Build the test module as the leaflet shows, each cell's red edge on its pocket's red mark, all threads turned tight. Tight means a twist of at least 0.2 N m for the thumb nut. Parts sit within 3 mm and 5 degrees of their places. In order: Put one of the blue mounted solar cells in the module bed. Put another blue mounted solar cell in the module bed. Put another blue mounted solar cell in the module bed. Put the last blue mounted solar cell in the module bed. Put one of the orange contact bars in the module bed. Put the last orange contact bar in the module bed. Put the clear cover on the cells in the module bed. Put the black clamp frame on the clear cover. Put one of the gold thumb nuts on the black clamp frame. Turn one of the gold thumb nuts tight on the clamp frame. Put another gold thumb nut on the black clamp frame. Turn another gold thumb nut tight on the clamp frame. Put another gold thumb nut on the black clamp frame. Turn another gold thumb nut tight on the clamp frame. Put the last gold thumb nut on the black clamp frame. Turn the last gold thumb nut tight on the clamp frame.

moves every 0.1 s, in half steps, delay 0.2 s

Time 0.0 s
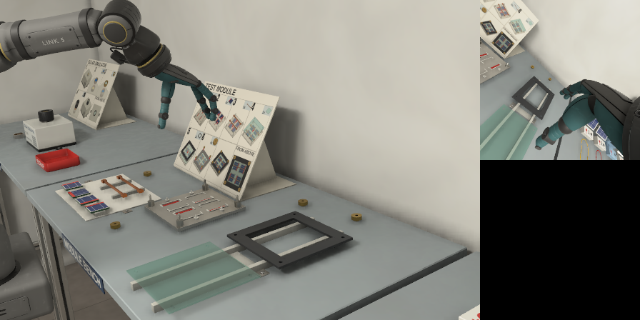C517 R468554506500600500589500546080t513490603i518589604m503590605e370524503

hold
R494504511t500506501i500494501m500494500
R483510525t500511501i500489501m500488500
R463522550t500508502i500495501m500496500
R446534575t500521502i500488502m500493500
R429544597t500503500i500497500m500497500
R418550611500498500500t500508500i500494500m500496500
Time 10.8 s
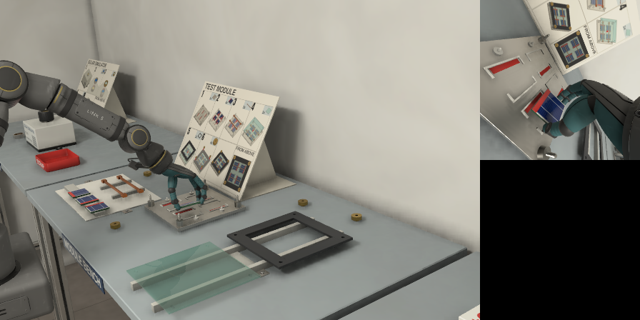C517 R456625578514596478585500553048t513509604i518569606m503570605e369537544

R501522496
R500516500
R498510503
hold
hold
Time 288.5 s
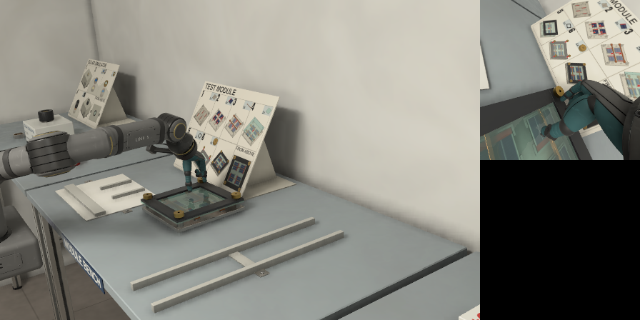C517 R459624609501600500548499588038t513504605i510575605m505536562e392573530

R493500535i502501500
R510500533i500503500
R521500529i500505500
R530500516i499507500
R536500503i498508500
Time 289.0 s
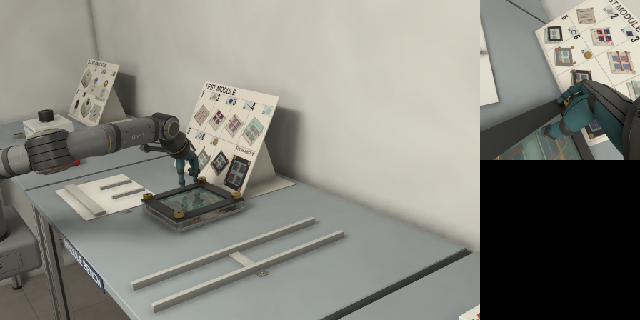C517 R454624615500600500547500588034t513505605i514567606m505536562e393572532

R534500489i498508499
R527498478
R518498471i497500499
R508498468i498497500
R495500468i499495501
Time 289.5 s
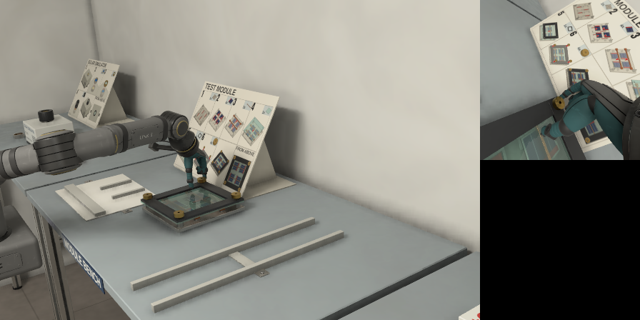C517 R460624616500600500547500588040t513505605i513578605m505536562e395574536

R482500471i500494501
R469500475i501493501e486490463
R464500482i502493501e486490466
R489498491i503494501e495504486
R523498500
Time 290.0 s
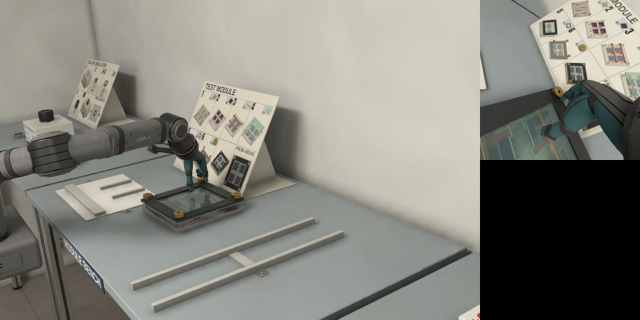C517 R459624610501600500547500588039t513504605i510577605m505536562e393573531

R542500518i501501500
R539500541
R519500563
R503498574i500502500
R496500558
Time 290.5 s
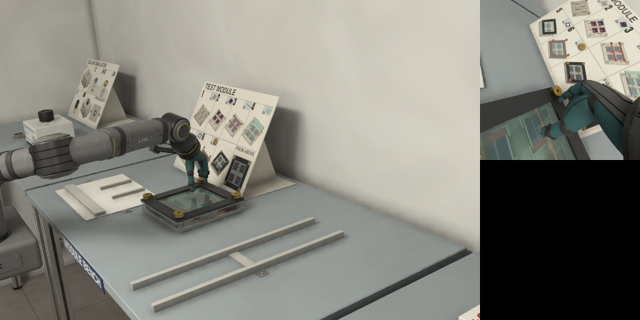C517 R462624611500600500547500588037t513505605i513572606m505536562e394575534

R497498533
hold
hold
hold
hold
